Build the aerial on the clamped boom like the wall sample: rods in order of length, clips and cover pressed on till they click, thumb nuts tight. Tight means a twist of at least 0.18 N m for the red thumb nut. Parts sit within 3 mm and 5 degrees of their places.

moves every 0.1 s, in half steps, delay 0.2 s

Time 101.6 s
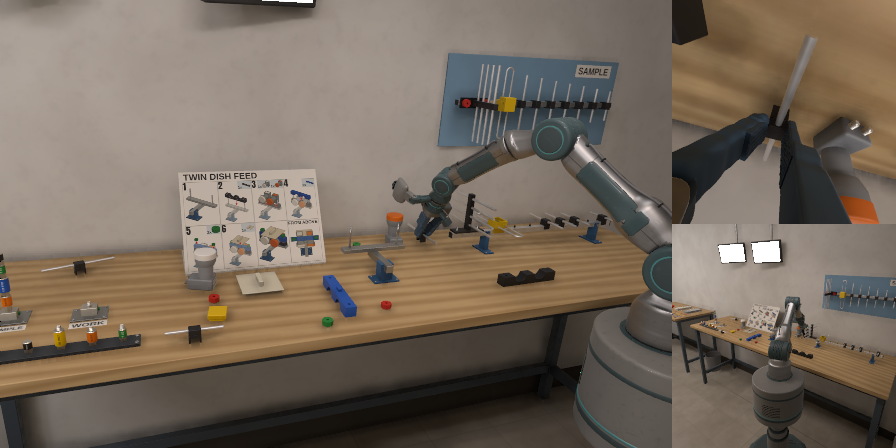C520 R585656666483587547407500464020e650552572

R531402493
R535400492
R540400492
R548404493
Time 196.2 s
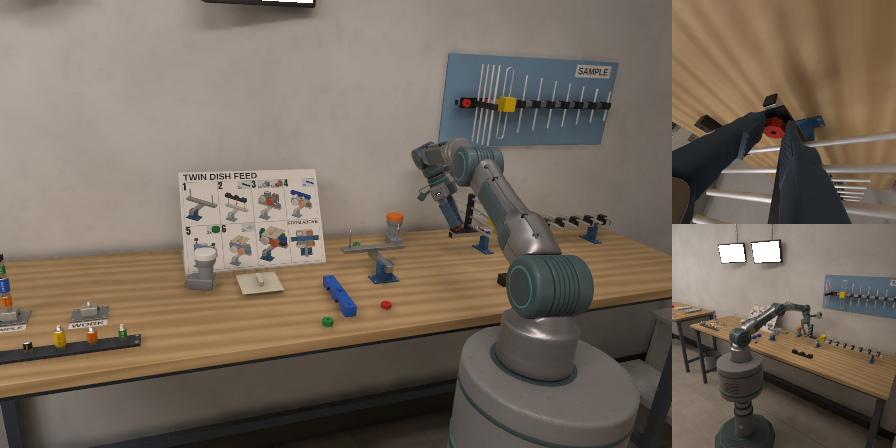C520 R615642651549585480539499592024e599573570

R500500494500500500500
R501498496498502501500
R501498497496502501500
R502498499
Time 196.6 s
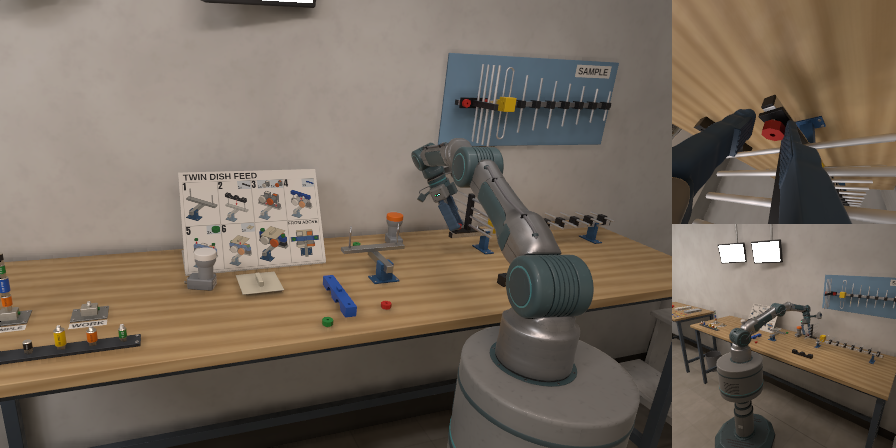C520 R615643651549585480540499592037e599574571

hold
hold
hold
R498496501500472500500
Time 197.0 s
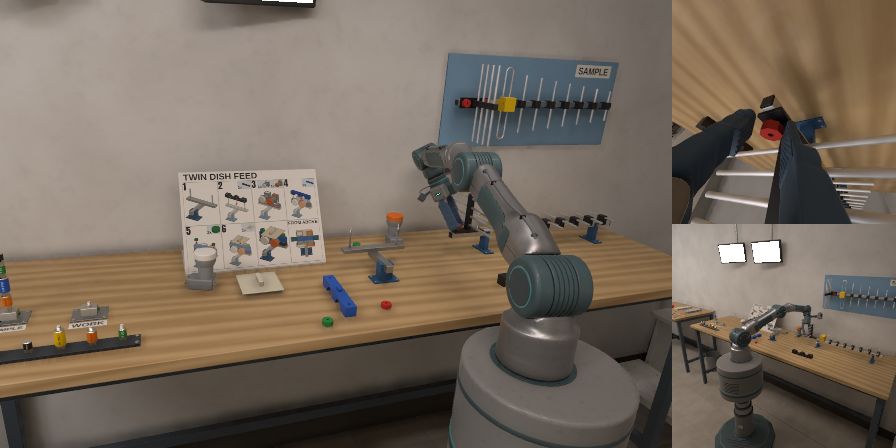C520 R616643652548585478541500591037e599577572

R495494504500442500500
R489492499502420499500
R485494499502406500500
R482494497500396500500
